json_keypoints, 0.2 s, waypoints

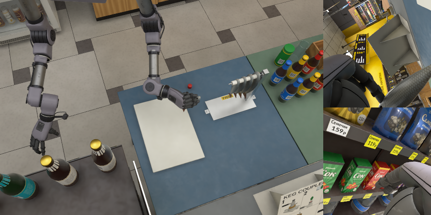R 525 -173 45, 21 -1 -98, 89 -40 20, 96, tips 15 -12 123, 26 105 124, 5 106 125, -16 106 122, -40 102 103. L 315 527 181, -29 95 -12, -93 -31 -20, 7, tips 15 -30 124, 21 -59 126, 5 -44 63, -12 -42 56, -28 -39 51. Base. Camera 913 346 1340, -42 1 -91, -4 100 3
{"right": {"points": [499.6, -171.8, 162.2, 473.3, -149.4, 33.5, 577.1, -195.9, 56.4], "thumb": [15.1, -12.1, 123.1], "index": [25.9, 105.4, 124.4], "middle": [5.0, 106.3, 125.3], "ring": [-16.1, 106.2, 121.7], "little": [-39.7, 102.0, 103.2]}, "left": {"points": [349.7, 413.4, 195.2, 302.2, 523.1, 178.1, 326.9, 531.4, 183.4], "thumb": [14.5, -30.1, 124.2], "index": [21.5, -58.9, 125.7], "middle": [5.0, -44.4, 63.2], "ring": [-11.7, -42.4, 56.0], "little": [-27.6, -39.5, 51.4]}, "base": [0.0, 0.0, 0.000]}

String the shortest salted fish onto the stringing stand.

{"right": {"points": [499.8, -171.7, 162.3, 473.5, -149.4, 33.5, 577.3, -195.9, 56.5], "thumb": [15.0, -12.0, 123.1]}, "left": {"points": [347.0, 437.5, 202.4, 301.2, 548.8, 204.6, 319.9, 554.7, 208.6], "thumb": [16.8, -40.3, 121.7], "index": [20.5, -48.8, 122.1], "middle": [5.0, -44.5, 63.2], "ring": [-11.5, -42.0, 56.2], "little": [-27.2, -38.9, 51.6]}, "base": [0.0, 0.2, 0.000]}
